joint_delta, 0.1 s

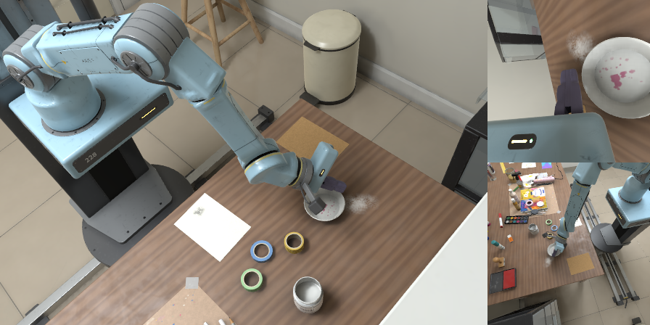R joints -16 62 5 96 136 39 60, 676 287 50, 59 57 -57, 0 -70 -71, 0. Torso joints 533. Base. Camera 983 -147 921, -48 32 -82, 69 71 -13

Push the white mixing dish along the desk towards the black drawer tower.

R509513497503490519489500 B500500500
